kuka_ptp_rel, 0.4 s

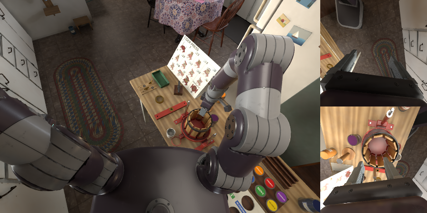R joints 10 20 33 107 -2 20 -58, 383 -248 279, 0 -1 -100, -76 65 -1, 56. L joints 59 2 29 117 0 32 -59, 210 437 371, 0 0 -100, 1 100 0, 94. Torso joints 905. Base. Camera 8 1 964, 50 0 -87, -1 -100 0

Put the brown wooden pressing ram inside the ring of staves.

R: PTP_REL {A1 5.66, A2 21.37, A3 -7.60, A4 -24.43, A5 2.00, A6 10.86, A7 1.41}
